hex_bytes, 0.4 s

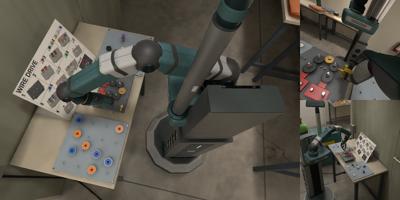R -164 857 357, 5 95 31, 96 4 -28, 3, tips 16 34 124, 16 59 126, 6 44 68. Base. Camera 1827, 4 92 39, 100 -5 0

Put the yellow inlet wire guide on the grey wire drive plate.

7EC7FE8417C87D3787FFF800800800800800800800800800800800800
